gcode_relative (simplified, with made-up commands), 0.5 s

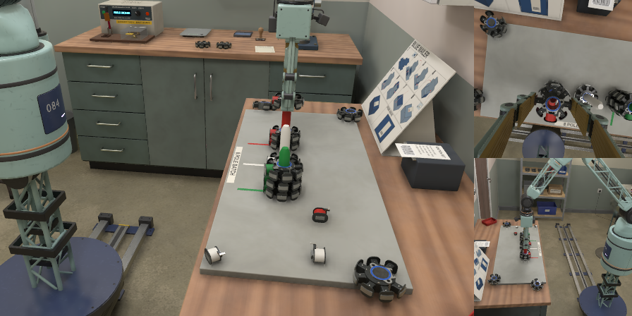R 815 7 1013, 0 0 -100, 1 -100 0, 86. Base. Camera 806 -1071 1384, -10 88 -46, 99 12 1

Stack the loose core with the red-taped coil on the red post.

G91 G1 X-1.3 Y0.1 Z-16.3 A0.0 B0.0 C0.0 S76.6
